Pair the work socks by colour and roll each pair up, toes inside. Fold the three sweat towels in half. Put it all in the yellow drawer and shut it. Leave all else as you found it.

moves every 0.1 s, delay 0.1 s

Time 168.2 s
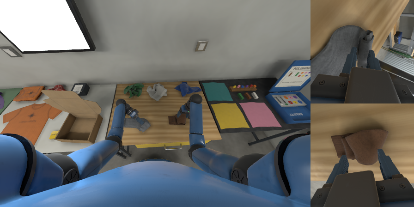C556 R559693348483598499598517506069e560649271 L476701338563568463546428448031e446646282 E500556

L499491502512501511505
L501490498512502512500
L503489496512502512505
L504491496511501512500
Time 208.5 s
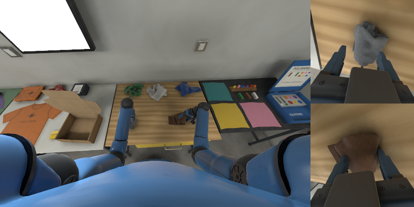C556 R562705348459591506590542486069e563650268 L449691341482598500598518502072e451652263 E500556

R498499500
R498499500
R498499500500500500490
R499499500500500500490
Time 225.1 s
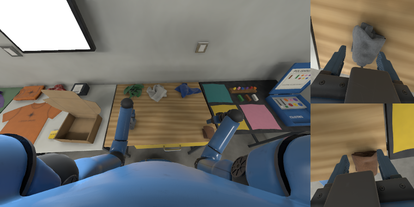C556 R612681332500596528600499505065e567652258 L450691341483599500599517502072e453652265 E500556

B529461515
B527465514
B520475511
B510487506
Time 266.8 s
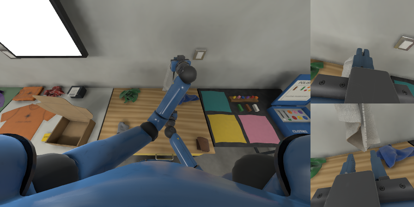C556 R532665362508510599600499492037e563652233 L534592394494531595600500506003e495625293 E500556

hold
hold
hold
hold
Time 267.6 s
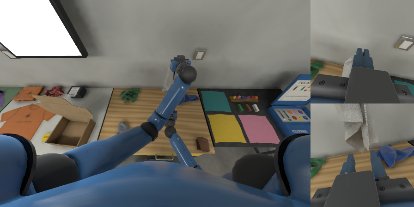C556 R532665362508511599600499492037e563652233 L534593394494531595600500506003e495625293 E500556

hold
hold
hold
hold
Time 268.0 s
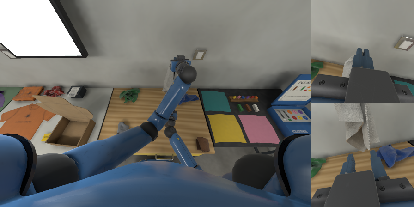C556 R532665362508511599600499492037e563652233 L534592394494531595600500506003e495625293 E500556

hold
hold
hold
hold
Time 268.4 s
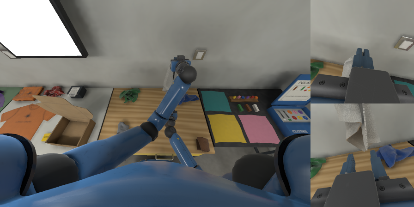C556 R532665362508511599600499492037e563652233 L534592394494531595600500506003e495625293 E500556

hold
hold
hold
hold
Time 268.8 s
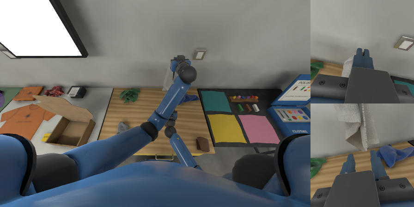C556 R532665362508511599600499492037e563652233 L534592394494531595600500506003e495625293 E500556

hold
hold
hold
hold
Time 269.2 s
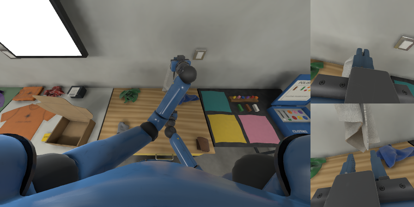C556 R532665362508511599600499492037e563652233 L534592394494531595600500506003e495625293 E500556

hold
hold
hold
hold
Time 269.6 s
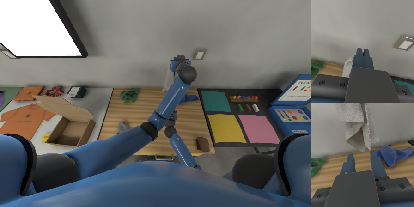C556 R532665362508511599600499492037e563652233 L534592394494531595600500506003e495625293 E500556

hold
hold
hold
hold
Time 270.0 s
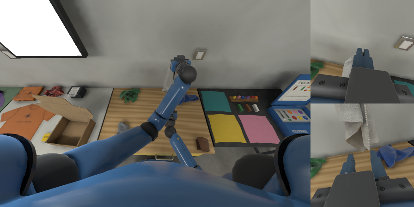C556 R532665362508511599600499492037e563652233 L534592394494531595600500506003e495625293 E500556

hold
hold
hold
hold
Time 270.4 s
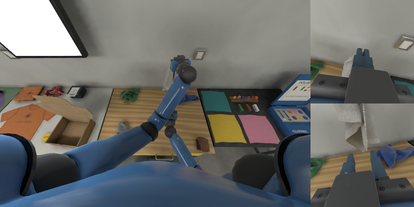C556 R532665362508511599600499492037e563652233 L534592394494531595600500506003e495625293 E500556

hold
hold
hold
hold
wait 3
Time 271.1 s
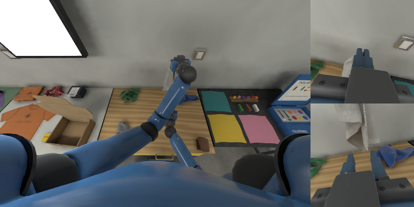C556 R532665362508511599600499492037e563652233 L534592394494531595600500506003e495625293 E500556

hold
hold
hold
hold
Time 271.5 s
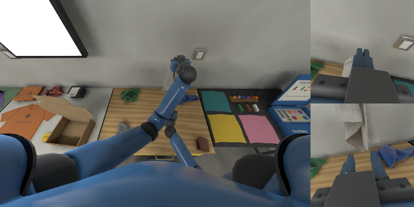C556 R532665362508511599600499492037e563652233 L534592394494531595600500506003e495625293 E500556

hold
hold
hold
hold
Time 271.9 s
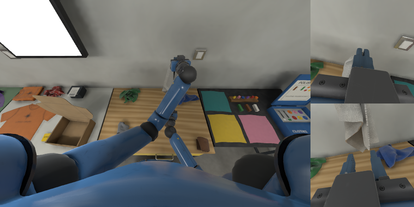C556 R532665362508511599600499492037e563652233 L534592394494531595600500506003e495625293 E500556

R503500504500499500500
R506500509501498500500
R508500514501498500500
R510501517501497500500
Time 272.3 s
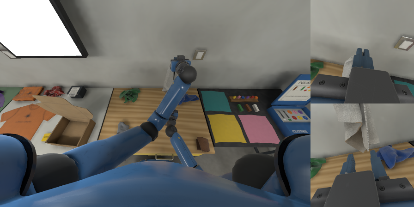C556 R533665364507510599600499493037e562652233 L534592394494531595600500506003e495625293 E500556

R509500519502496500500
R506501518502497500500
R503500518501498500500
R501501518 L499500500500499500500
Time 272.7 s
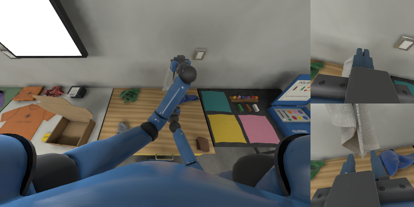C556 R537665372502507600600500498037e559653238 L534592394494531595600500506003e495625293 E500556

R500500518
R500501517 L500499500
R500501516
R500500516
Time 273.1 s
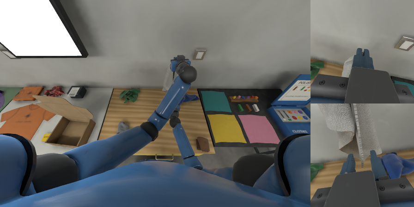C556 R537666380501507600600499499037e557653245 L534593394494531595600500507003e495625293 E500556

R500500512 L500500499
R500500508
R500500504
hold
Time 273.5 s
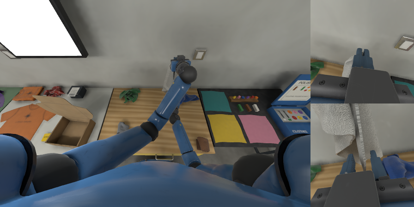C556 R537666386501507600600499499037e555653250 L534593394494531595600500507003e495625293 E500556

hold
hold
hold
hold
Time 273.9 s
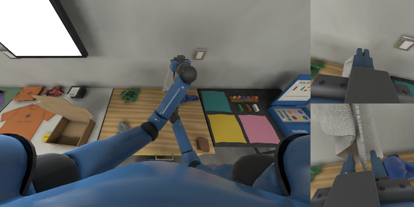C556 R537666386501507600600499499037e555653251 L534593394494531595600500507003e495625293 E500556

R499499499
hold
hold
hold
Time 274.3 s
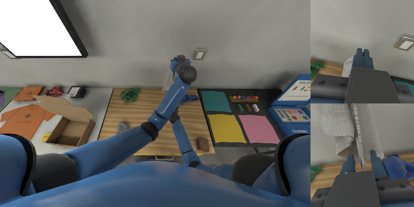C556 R537666386501507600600499499037e555653250 L534593394494531595600500507003e495625293 E500556

hold
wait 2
R500500500500500500482
R500500501500500500463
R499499502
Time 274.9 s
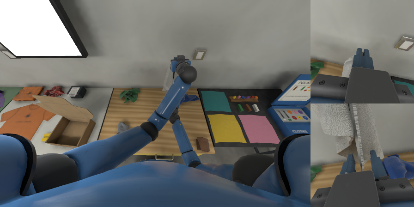C556 R537666386501507600600499499037e555653250 L534593394494531595600500507003e495625293 E500556

hold
hold
R500500500
hold
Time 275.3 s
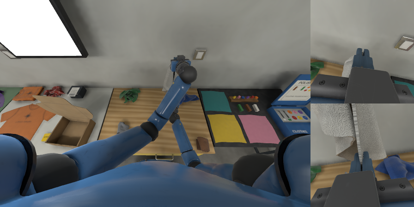C556 R537666387501507600600499499007e555653251 L534593394494531595600500507003e495625293 E500556

hold
hold
hold
hold
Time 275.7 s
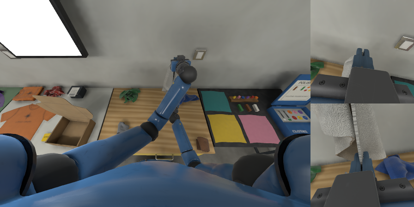C556 R537666387501507600600499499007e555653251 L534593394494531595600500507003e495625293 E500556

hold
hold
hold
hold
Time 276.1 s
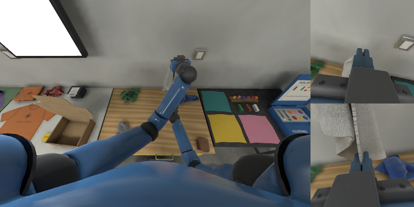C556 R537666387501507600600499499007e555653251 L534593394494531595600500507003e495625293 E500556

hold
hold
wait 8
R502496498499499497500 L495497497499501500500
R503492497498497494500 L489495495498503501500
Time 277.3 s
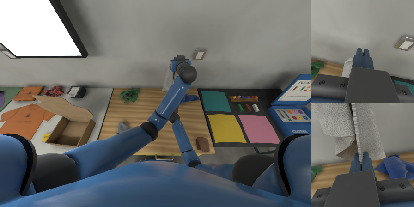C556 R537666387501508600600499499007e555653251 L534592393494531595600500506003e495625293 E500556

R503489495497496493500 L485494493498503501500
R504486494497496492500 L483495492497503501500
R505485494496496490500 L482495491497504501500
R505485493495495489500 L479496490497505501500
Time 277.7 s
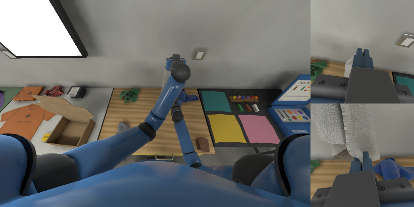C556 R539661385497513599599488505007e556653248 L527590391498535594600502501003e492627294 E500556

R505484492495494488500 L478497489496505502500
R504485491495494487500 L477498488496505502500
R504486491495494487500 L478499487496505501500
R504488490495493487500 L478500487495506501500
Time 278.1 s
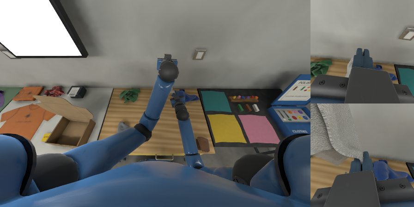C556 R541654381491522597594471515007e556653246 L517589385505540592600504493003e486630294 E500556

R504489490495493487500 L478501487495506502500
R503489490495494487500 L479502487496506502500
R504490489495494487500 L479504486496506502500
R504491489494494487500 L479507486495506502500
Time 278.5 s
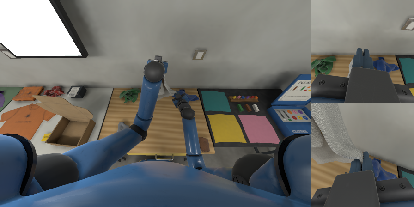C556 R542649376487531594585455527007e557653245 L508590380512546588598505483003e481632295 E500556

R504492489494494488500 L479510486495506501500
R504492488495494488500 L480513485495506501500
R504493488495494487500 L480515484495506502500
R504494487495494487500 L480516484495506502500
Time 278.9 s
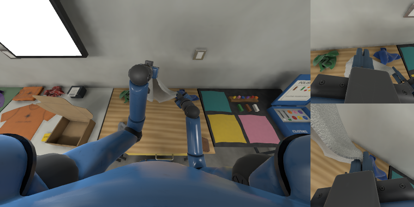C556 R545645370485543589570441541007e557653246 L498596372520554582596506473003e471637293 E500556

R504494487495494488500 L481517485495506502500
R503494487494494488500 L482519485495506502500
R502495487494495488500 L483520484495507501500
R501496486495494488500 L484520484495507501500
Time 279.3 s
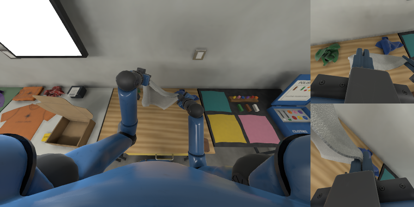C556 R546643365486552584556434550007e557653247 L490603366525559576593506464003e465640290 E500556

R501496486495494487500 L485520484495507502500
R501496486495494487500 L485521484494507502500
R500496485495494488500 L486524484494508502500
R500497484494494488500 L487527484494509502500
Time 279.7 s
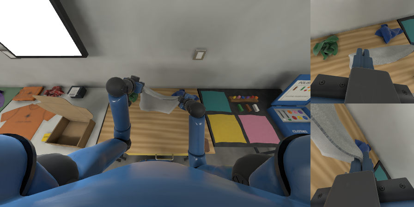C556 R546641359489561579537429560007e556653248 L483613359532566568589505454003e458644284 E500556

R500497484494494487500 L487528484494509502500
R500497484495494487500 L487530483493508503500
R500498484495494488500 L488532483493508503500
R500498483494494488500 L489534484494509502500
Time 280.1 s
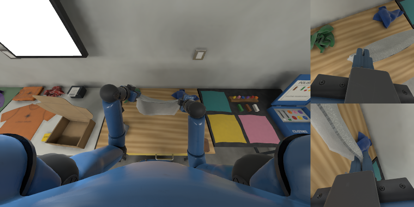C556 R546640352495569573518429568007e556653250 L478626352537573557581503442003e452648275 E500556

R499498484495495488500 L491532485494508502500
R499499487496496491500 L493525488495506502500
R500500491497497494500 L495517492497504501500
L498508496
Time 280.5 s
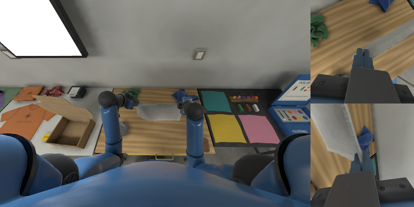C556 R546640345501574567501433574007e556653251 L474639346541579546574500433003e449651264 E500556

hold
hold
hold
hold
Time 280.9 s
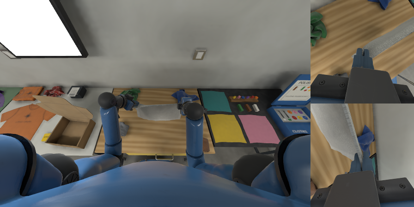C556 R546640345501574567500433574007e555653251 L474640345542579546574500433003e449652263 E500556

hold
hold
hold
hold
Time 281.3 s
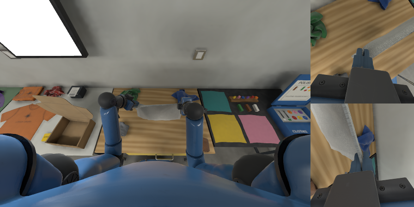C556 R546640345501574567500433574007e556653251 L474640345542579546574500433003e449652263 E500556

hold
hold
hold
hold
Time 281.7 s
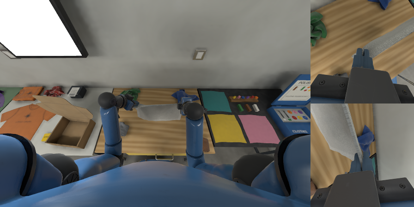C556 R546640345501574567500433574007e556653251 L474640345542579546574500433003e449652263 E500556

hold
hold
hold
hold
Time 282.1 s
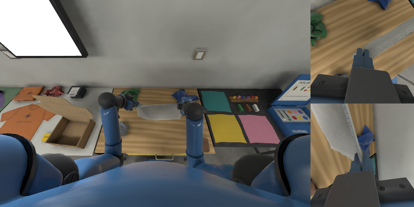C556 R546640345501574567500433574007e556653251 L474640345542579546574500433003e449652263 E500556

hold
hold
hold
hold
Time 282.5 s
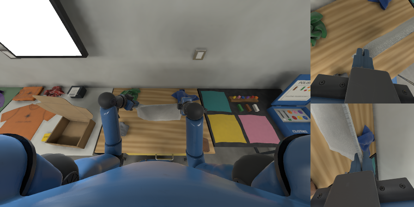C556 R546640345501574567500433574007e556653251 L474640345542579546574500433003e449652263 E500556

hold
hold
hold
hold
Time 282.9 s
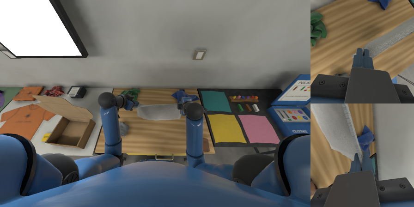C556 R546640345501574567500433574007e556653251 L474640345542579546574500433003e449652263 E500556

hold
hold
hold
hold
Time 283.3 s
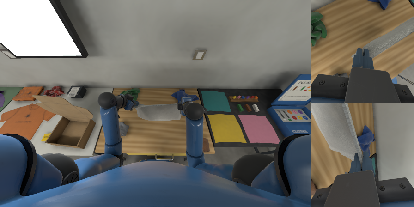C556 R546640345501574567500433574007e556653251 L474640345542579546574500433003e449652263 E500556

hold
hold
hold
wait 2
B498498500
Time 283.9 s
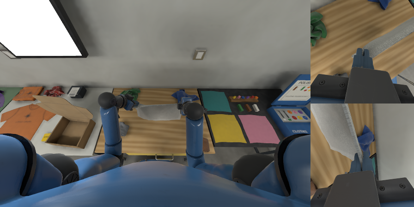C556 R546640345501574567500433574007e556653251 L474640345542579546574500433003e449652263 E500556

B490493500
B480486500
L501497497500500501500 B471480500
L503496494 B464475500
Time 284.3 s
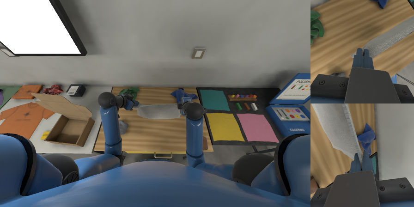C556 R546640344502575566500434575007e556653250 L474641345542579545574499433003e449651263 E500556

B461473500
B462474500
R500500501 B467477500
B474482500
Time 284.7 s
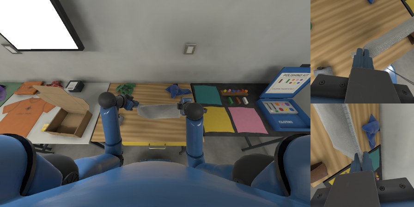C556 R545640345501574567500433574007e553653254 L474639346541579546574501433003e447652267 E500556

B483488500
hold
hold
hold
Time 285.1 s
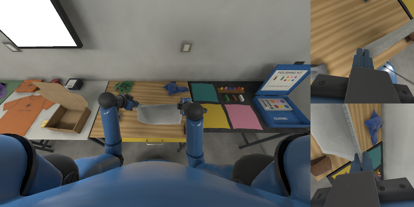C556 R545640345501574567501433574007e555653252 L474640346541579546574500433003e448652265 E500556

hold
hold
hold
B500500500
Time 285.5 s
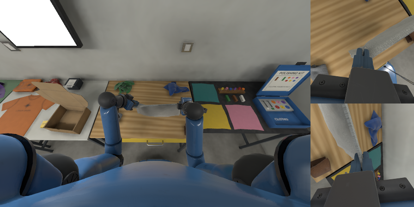C556 R546640345501574567500433574007e556653251 L474640345541579545574500433003e449652264 E500556

hold
hold
L499501502
R500500500
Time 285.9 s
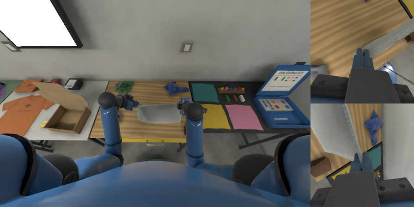C556 R546640345501574567500433574007e556653250 L474640345541579545574500433003e449652263 E500556

hold
hold
hold
hold
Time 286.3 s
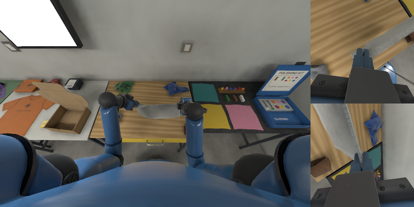C556 R545640345501574567500433574007e555653251 L474640345541579546574500433003e449652264 E500556

hold
hold
R500507501 L499507501
R501515503 L500515503
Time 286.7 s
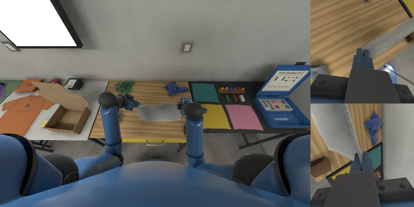C556 R546640345501574567500433574007e556653250 L474640345541579546574500433003e449652264 E500556

R501522507 L500522507
R501527512 L499526511
R500526517 L499525516
R500522521499500500500 L499521522
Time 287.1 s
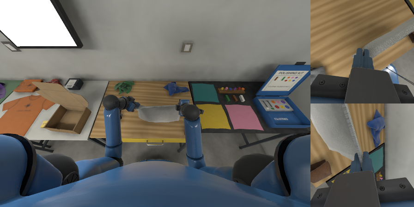C556 R546651349501574567501433574007e556653246 L474651349541579545574500433003e449652260 E500556

R500519527498500500500 L499518527
R501517531498500500500 L499517530
R501516530497500500500 L499516530
R501515529496500500500 L499516529500500501500
